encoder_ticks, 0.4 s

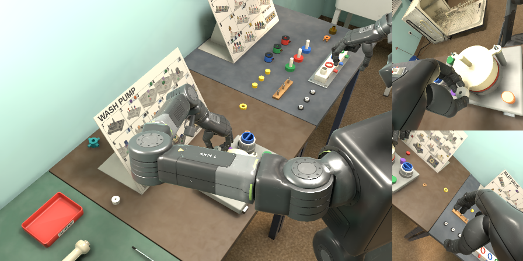R joints 59 64 -38 118 85 -79 6, 421 -250 1143, 0 0 -100, 76 65 0, 62, tips 15 9 124, 24 85 126, 6 85 125, -10 40 66, -22 39 60. L joints 80 49 -98 87 123 -67 -87, 424 194 948, 1 -1 -100, 39 92 0, 16, tips 20 -31 124, 24 -63 125, 6 -60 125, -10 -43 56, -22 -42 51. Torso joints 390. Base. Camera -332 608 1927, 63 -28 -72, -41 -91 1
2717,2781,1614,3388,3012,1144,2118,62,15,9,124,24,85,126,6,85,125,-10,40,66,-22,39,60,2956,2604,937,3040,3443,1287,1059,16,20,-31,124,24,-63,125,6,-60,125,-10,-43,56,-22,-42,51,390,0,0,2048

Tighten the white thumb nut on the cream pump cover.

2717,2781,1614,3389,3012,1143,2120,62,15,8,124,24,85,126,6,85,125,-10,41,65,-21,39,59,2956,2575,942,3010,3442,1214,982,1,11,-58,112,22,-49,120,6,-46,118,-10,-43,55,-21,-42,51,390,0,0,2048
